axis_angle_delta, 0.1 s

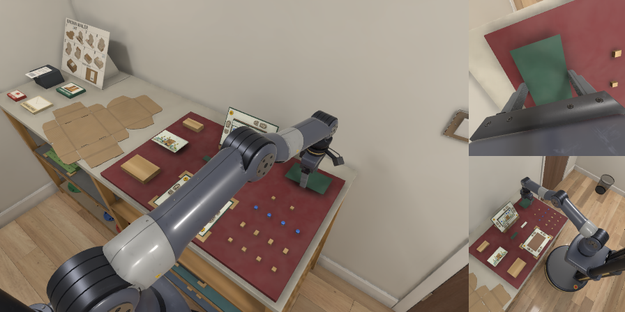R 734 -113 50, 0 0 -100, -100 1 0, 84. Base. Camera 61 -285 764, 58 43 -69, 59 -81 -1

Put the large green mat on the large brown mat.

position: -0.1 0.1 0.7; rotation: -0.14 0.99 0.00 0.1; gripper: 8.0
base: 0.0 0.0 0.0
